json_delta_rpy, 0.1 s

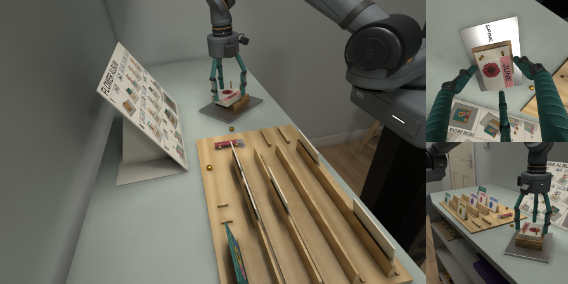R 445 -328 67, -1 0 -100, -92 38 1, 98. Camera 606 514 461, -9 -81 -58, -98 17 -9

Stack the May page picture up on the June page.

{}
